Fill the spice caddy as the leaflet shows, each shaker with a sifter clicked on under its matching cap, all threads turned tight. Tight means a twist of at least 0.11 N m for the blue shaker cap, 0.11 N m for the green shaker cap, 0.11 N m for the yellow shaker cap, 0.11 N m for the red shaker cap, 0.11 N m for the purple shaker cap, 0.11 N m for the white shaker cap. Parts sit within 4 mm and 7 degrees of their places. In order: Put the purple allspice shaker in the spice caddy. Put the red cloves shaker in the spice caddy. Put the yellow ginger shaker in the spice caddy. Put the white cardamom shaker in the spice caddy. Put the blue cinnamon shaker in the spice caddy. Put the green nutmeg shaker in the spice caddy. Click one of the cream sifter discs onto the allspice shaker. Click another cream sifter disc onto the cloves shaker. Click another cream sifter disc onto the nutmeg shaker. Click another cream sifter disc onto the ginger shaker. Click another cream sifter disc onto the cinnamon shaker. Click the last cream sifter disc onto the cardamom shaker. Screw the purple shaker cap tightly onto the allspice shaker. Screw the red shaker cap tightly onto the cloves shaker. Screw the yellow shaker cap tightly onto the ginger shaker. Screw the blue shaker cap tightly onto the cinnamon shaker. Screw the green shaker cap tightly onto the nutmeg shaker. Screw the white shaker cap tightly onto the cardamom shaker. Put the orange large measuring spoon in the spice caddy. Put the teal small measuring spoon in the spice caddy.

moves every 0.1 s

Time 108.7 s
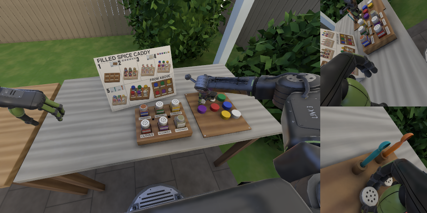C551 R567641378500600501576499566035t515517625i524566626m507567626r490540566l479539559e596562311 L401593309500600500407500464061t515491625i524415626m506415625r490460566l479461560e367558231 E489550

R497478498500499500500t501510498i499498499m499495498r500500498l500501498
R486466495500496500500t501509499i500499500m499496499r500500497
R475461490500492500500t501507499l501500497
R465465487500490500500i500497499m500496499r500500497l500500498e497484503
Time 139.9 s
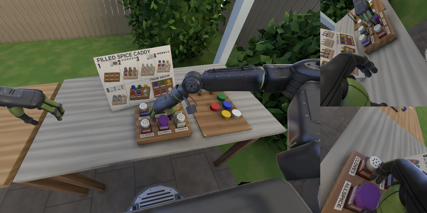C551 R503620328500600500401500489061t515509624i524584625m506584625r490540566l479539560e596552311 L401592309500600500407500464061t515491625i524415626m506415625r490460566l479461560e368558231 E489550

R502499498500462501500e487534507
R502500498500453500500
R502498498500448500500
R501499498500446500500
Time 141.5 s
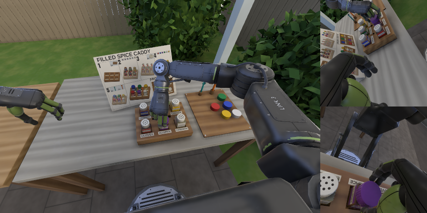C551 R504619328500600500489500401051t515513624i524579625m506579625r490540566l479539560e569561321 L401592308500600500407500464061t515491625i524415626m506415625r490460566l479461560e368558231 E489550

Rt500504500i500495500m500495500
Rt500504500i500495500m500495500
Rt500504500i500495500m500495500
Rt500501500i500499500m500499500
R501499499500503500500t501508499i499497499m500497499r500500499l500500499
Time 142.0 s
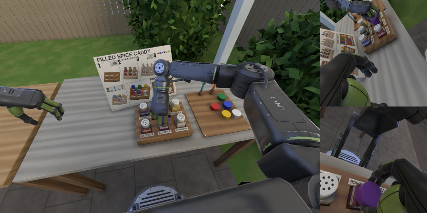C551 R504619328500600500489500401045t515515625i524575626m506574626r490540566l479539560e569561322 L401592309500600500407500464061t515491625i524415626m506415625r490460566l479461560e368558231 E489550

R501500499500517500500t501515498i499494499m500495498r500500497l500500497
R501500499501533500500t501518497i499492499m500492498l501500497
R502500499501545500500r500500497e538500489
R502500499500551500500t501518497i499490499m500491498r500500497l501501497
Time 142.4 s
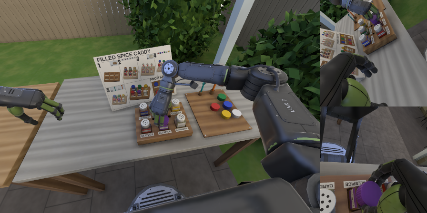C551 R504620328500600500449501414042t515517624i524575625m506574625r490540563l479539557e579562319 L401592308500600500407500464061t515491625i524415626m506415625r490460566l479461560e368558230 E489550

R501500499500554500500e542493483
R500500499500553500500i499490498r500500497
R500500500500547501500i499491498r500500497l500500498e529486485
R501500500500541500500
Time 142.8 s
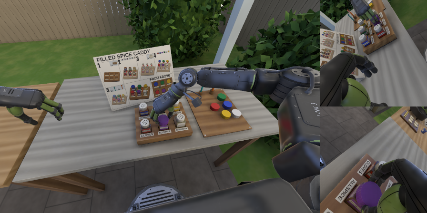C551 R503620328500600500404500473042t514517625i524574625m506573625r490540560l479540554e595557312 L401592309500600500407500464061t515491625i524415626m506415625r490460566l479461560e367558231 E489550

R501500500500537500500e513482492
R501500500500534500500r500501498l500501498
R501500499500532500500e504485497
R501500499500532500500
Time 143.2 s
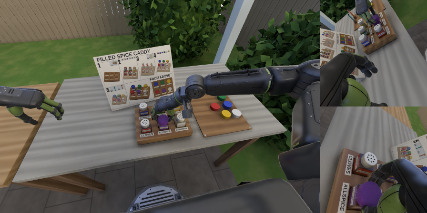C551 R504619328500600500403500523042t514517625i524574625m506573625r490541557l479541552e599550309 L401591309500600500407500464061t515491625i524415626m506415625r490460566l479461560e367558231 E489550

R500500499500534499500r499501499l500501499
R500500499500537499500
R500500500501540500500t503519497r499501499
R501500500501545500500
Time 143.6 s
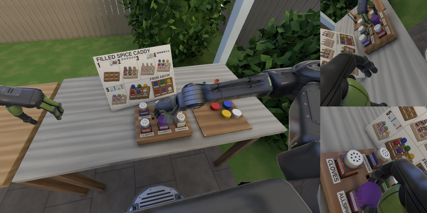C551 R503619328500600500428500569042t514517625i524574625m506573625r490542556l478542551e596553311 L401591309500600500407500464061t515491625i524415626m506415625r490460566l479461560e367558231 E489550

R501500500500551500500e464513519
R500500500500555499500
R500500500501555499500
R501499500501546499500t506519497r500501500e456512515
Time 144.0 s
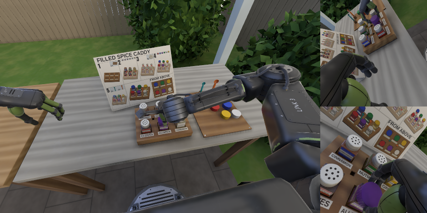C551 R504620328499600500496500600042t510517624i524573625m506574625r490542556l478542551e580560319 L401592309500600500407500464061t515491625i524415626m506415625r490460566l479461560e368558231 E489550

R502499500500534499500t509519497i499493499e466504509
R502499500500520499500t511520496m499490497
hold
Rt512519496
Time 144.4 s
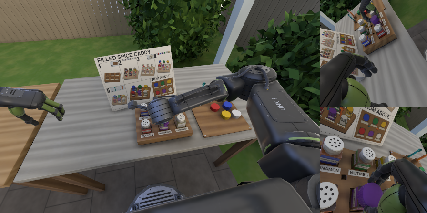C551 R504621328499600500527500596041t510517624i525572625m506574625r490543556l478542551e571562321 L401593309500600500407500464061t515491625i524415626m506415625r490460566l479461560e368558231 E489550

hold
Rt510515498i498495499m500492498
Rt503506500i499498500m500497500
R502498500t499499500i500501500m500501500
Rt499497500i500503500m500503500
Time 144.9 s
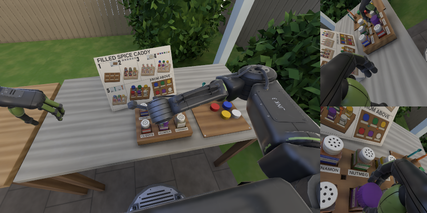C551 R504620328500600500527500596044t511516624i525573625m506575626r490543556l478542551e571562321 L401592309500600500407500464061t515491625i524415626m506415625r490460566l479461560e368558231 E489550

R501498499t500496500i500505500m500505500
R501495499t502487500i499516500m500514500r500499504l500499501e496492501
R501492499t504489500i499514500l500498505e498485502
R501486499t504493500r500497504l500499504
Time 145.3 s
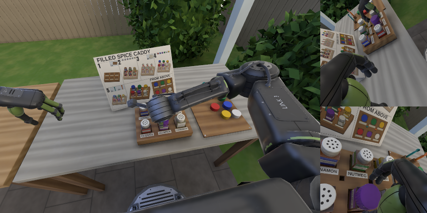C551 R504618328500600500528500596067t512505624i524587626m506586626r490542559l478540552e571557321 L401591309500600500407500464061t515491625i524415626m506415625r490460566l479461560e368558231 E489550

R502482499t503499500i500502500r500499505l501499506
R515484506500494500500r500499505
R531491513499487500500l501499504
R544497518499479500500t500501500r500500502l500500502e566491474
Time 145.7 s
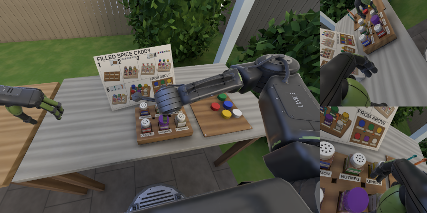C551 R510611331500600500519500598070t515504624i524589626m506589625r490540564l479539558e581553319 L401591309500600500407500464061t515491625i524415626m506415625r490460566l479461560e368558231 E489550

R550503520500473500500r500500502
R552507521500470501500r500500501
R552510520499470501500i499500500
R550509520500470500500
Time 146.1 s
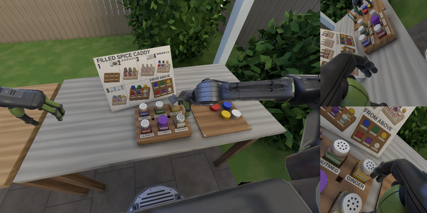C551 R531616340500600499477501597070t515505624i524589626m506589625r490540566l478539559e611554299 L401592309500600500407500464061t515491625i524415626m506415625r490460566l479461560e367558231 E489550

R547509520501471500500
R543508519500474501500
R540508517500476501500
R537507516501477501500
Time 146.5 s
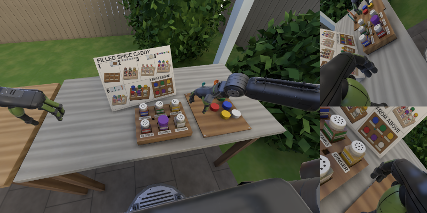C551 R550620349500600499442501581070t515505624i523589626m506589625r490540566l478539559e622554284 L401592309500600500407500464061t515491625i524415626m506415625r490460566l479461560e367558231 E489550

R536508515501478500500
R535508514501479500500
R535508514500478500500
R538509516500476500500
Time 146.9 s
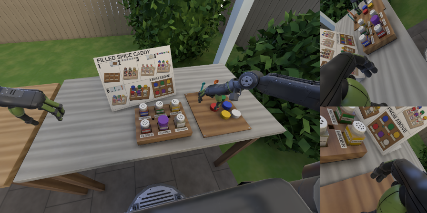C551 R565624356500600499420501560070t515505624i523589626m506589625r490540566l478539559e623556282 L401592309500600500407500464061t515491625i524415626m506415625r490460566l479461560e367558231 E489550

R541511517501474501500
R536511515501477501500
R528510512501483501500
R517506507501490500500
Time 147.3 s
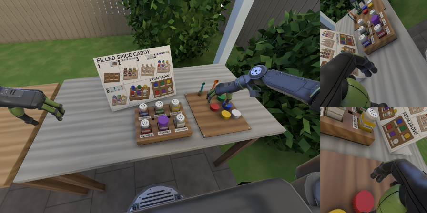C551 R580629363499600500405499531070t515505624i523589626m506589625r490540566l478539559e619560288 L401592309500600500407500464061t515491625i524415626m506415625r490460566l479461560e367558231 E489550

hold
hold
hold
R499505500t500503500i500498500m500496500
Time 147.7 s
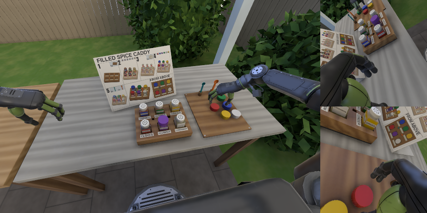C551 R582629364499600500404499528070t515505624i523589626m506589625r490540566l478539559e618560289 L401592309500600500407500464061t515491625i524415626m506415625r490460566l479461560e367558231 E489550

R498512502t500505500i500496500m500495500
R498515501m500495500
R499515500t500504500i500496500m500495500
R500513499500500500500t500504500i500496500m500495500
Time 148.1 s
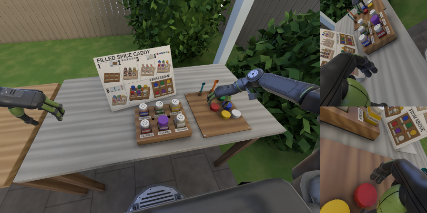C551 R581636364500600500404500528060t515509624i523585626m506584626r490540566l478539559e617563291 L401592309500600500407500464061t515491625i524415626m506415625r490460566l479461560e367558231 E489550

R500511499t500504500i500496500m500495500
R500506499t500504500i500496500m500495500
Rt500504500i500496500m500495500
R500499499t500504500i500495500m500495500
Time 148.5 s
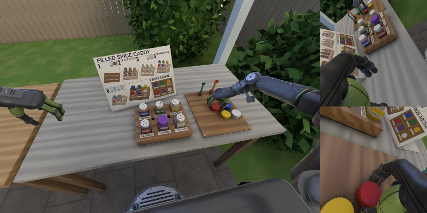C551 R582639364500600500404500528050t515514624i523580626m506577626r490540566l478539559e616564292 L401592309500600500407500464061t515491625i524415626m506415625r490460566l479461560e367558231 E489550

Rt500504500i500495500m500495500
Rt500504500i500495500m500494500
R500497499t500499500i500494500m500500499
R499488499i500494500
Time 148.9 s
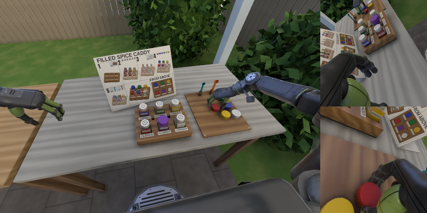C551 R582639364500600500404500528045t515515625i523574626m506574626r490540566l478539559e616564292 L401592309500600500407500464061t515491625i524415626m506415625r490460566l479461560e367558231 E489550

R496477498500498500500t500505499i500499499m500497499
R485468493500489500500t501512499i500498499m500494499r500500497l501500498
R473464488500479500500
R462468484500474500500i500496500r500500497l501501497
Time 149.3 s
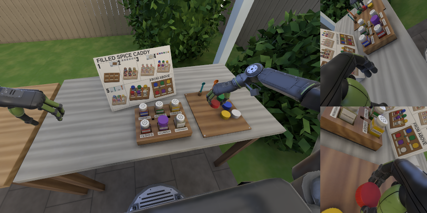C551 R575627362500600500401500513043t515516624i524574625m506573625r490540564l479539558e616561292 L401592309500600500407500464061t515491625i524415626m506415625r490460566l479461560e367558231 E489550

R455474482499472500500r500500497
R452479480499471500500t500509499l501500498e484493520
R451482480500472500500i499496499r500500497l500500498e482492521
R451486479500472500500
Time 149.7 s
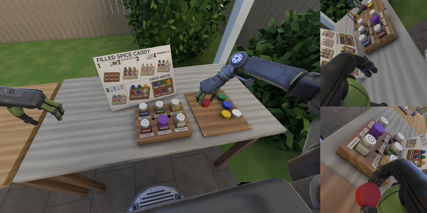C551 R555617354500600500404500471043t515516625i524574626m506574625r490540561l479540555e611557299 L401591309500600500407500464061t515491625i524415626m506415625r490460566l479461560e367558231 E489550

R450487479499472500500r500501497l500500498
R450489479499472501500
R450491479499472501500r500501497l500501498e466496526
R450492479500472500500
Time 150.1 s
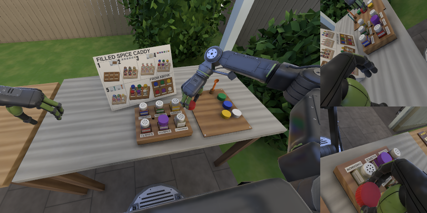C551 R534612345500600499425500434043t515516625i523574625m506574625r490541558l478540553e599556309 L401591309500600500407500464061t515491625i524415626m506415625r490460566l479461560e367558231 E489550

R450492479500472500500
R450494479499472501500r500501499l500501498
R450495479500472501500e449500521
R450496479500472500500e445496518
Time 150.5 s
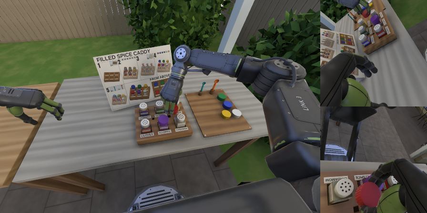C551 R512610336500600499459499409043t515516625i523574625m506574625r490542556l478542551e579556319 L401592308500600500407500464061t515491625i524415626m506415625r490460566l479461560e368558230 E489550

R451496479500472500500r499501499
R451497479500473501500
R453498480500474501500
R462501484500479500500e448499500
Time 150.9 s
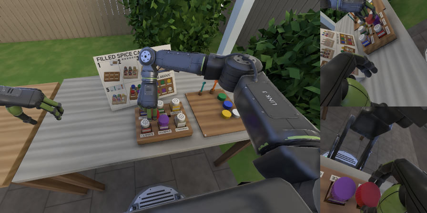C551 R491609327501600499499499400043t515516625i523574625m506573625r489543556l478542550e554555323 L401591308500600500407500464061t515491625i524415626m506415625r490460566l479461560e368558231 E489550

R473501488500486500500
R487500493500493501500
hold
hold
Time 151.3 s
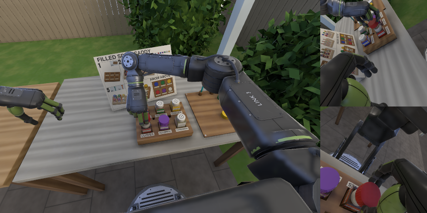C551 R483610324501600499512499401043t515516625i523574625m506574625r489543556l478542550e545555323 L402592309500600500407500464061t515491625i524415626m506415625r490460566l479461560e368558231 E489550

hold
hold
hold
R500505497501500500500
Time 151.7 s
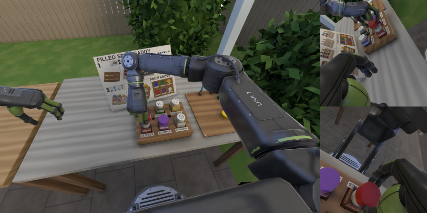C551 R483610324500600499512499401043t515516625i523574625m506574625r489543556l478542550e545555322 L401592309500600500407500464061t515491625i524415626m506415625r490460566l479461560e368558231 E489550

R499510496
R500513497
R501514498
R502514499
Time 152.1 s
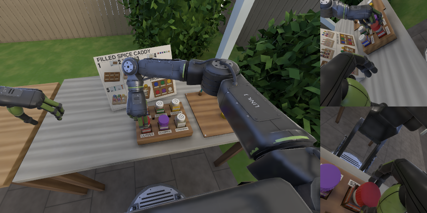C551 R482615323500600500512500401043t515516625i523574625m506574625r489543556l478542550e544558322 L402592309500600500407500464061t515491625i524415626m506415625r490460566l479461560e368558231 E489550

R502512499501500500500
R501507499
R501502499500502500500
R501501499500512500500
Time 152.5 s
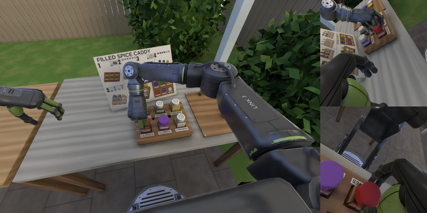C551 R482619323501600500511500401043t515516624i523574625m506573625r489543556l478542550e544560322 L401592309500600500407500464061t515491625i524415626m506415625r490460566l479461560e368558231 E489550

R500501500500525500500e521500501
R500501500501538500500
R501501500501546500500e542499500
R501501500500550501500
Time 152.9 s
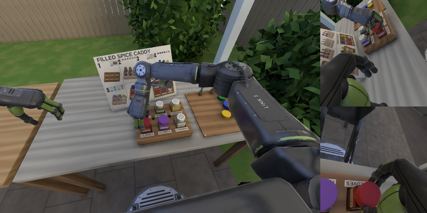C551 R482619324501600501462501408043t516516624i523574625m506573625r489543556l478542550e557560323 L401592309500600500407500464061t515491625i524415626m506415625r490460566l479461560e368558231 E489550

R501501500500551501500e543494496
R501501500501551501500
R501501500501550501500
R501501500500543501500e523476494
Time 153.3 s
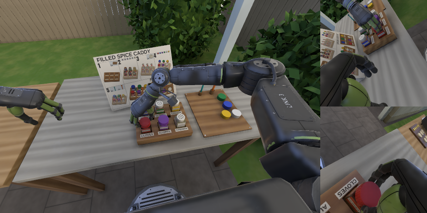C551 R482619324501600501410502457043t515516624i523574625m506573625r489543556l478542550e574556321 L401592309500600500407500464061t515491625i524415626m506415625r490460566l479461560e368558231 E489550

R501501500500535501500
R501501500500532500500
R501500500500530500500e496470498
R502500500500528501500e493471498
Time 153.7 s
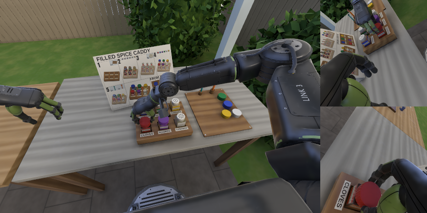C551 R482619325502600500400501504043t515515624i523574625m506572625r489543556l478542550e576543320 L401591309500600500407500464061t515491625i524415626m506415625r490460566l479461560e368558231 E489550

R502501500501527501500
R502501499501527500500
R502501499500533500500
R502500500500540500500
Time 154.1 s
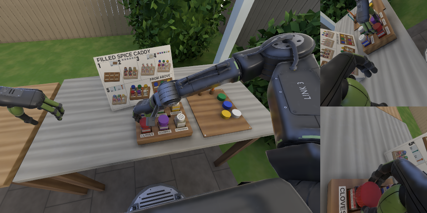C551 R482619325501600500411501545043t514516624i523574625m506572625r489543556l478542550e575542320 L401592309500600500407500464061t515491625i524415626m506415625r490460566l479461560e368558231 E489550

R502500500501545500500
R502500500502548500500e468514508
R502500499502550500500
R502500499501551500500e455511506
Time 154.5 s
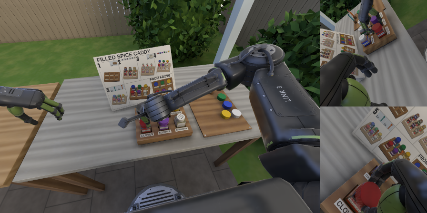C551 R483619325500600500460500592043t514516624i523574625m506573625r489543556l478542550e564549323 L401592309500600500407500464061t515491625i524415626m506415625r490460566l479461560e368558231 E489550

R502500499501548500500
R502500499501544500500
R502500499501531499500
R502500499500514499500e485504500
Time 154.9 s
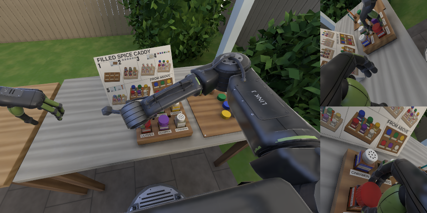C551 R483620324500600501519499598043t514516624i523574625m506573625r489543556l478542550e549554323 L401592309500600500407500464061t515491625i524415626m506415625r490460566l479461560e368558231 E489550

hold
R502500499500501500500t503509499i500497500m500495499
hold
Rt503509499
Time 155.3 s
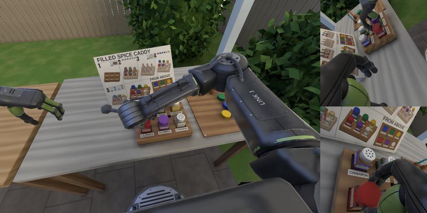C551 R483620324500600501523500597043t514516624i524574625m506573625r489543556l478542550e548554323 L401592309500600500407500464061t515491625i524415626m506415625r490460566l479461560e368558231 E489550

R501499499t501504500i500499500m500498500
Rt499500500i500500499m500501500
Rt499498500i500502500m500503500
R501499499t499496500i500504500m500505500
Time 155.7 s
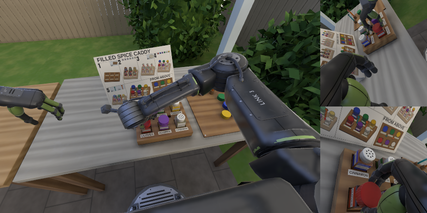C551 R483620324500600500523500597047t514514624i524575625m506575625r489543556l478542550e548554323 L401592309500600500407500464061t515491625i524415626m506415625r490460566l479461560e368558231 E489550

R501498499500495500500t500492500i500510500m500511500r500499502l501499502
R501498500500487500500t501493500m500509500r500499503l500499503
R502499500500474499500t501498500i500506500r500498507l501498506
R501499500499459500500r500500505l500499504e534487499
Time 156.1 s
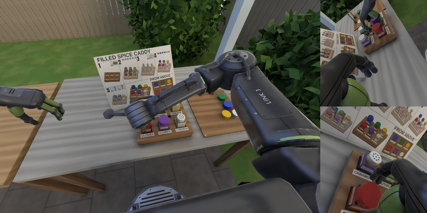C551 R483620324501600500495500600062t514508624i524584625m506584625r490541561l478540555e553552323 L402592309500600500407500464061t515491625i524415626m506415625r490460566l479461560e368558231 E489550

R500499499499450500500r500499503
R501499499499447500500r500500502l500500502e545488494
R501499499499447501500r500500502
R500499499499449501500r500500502e532485492
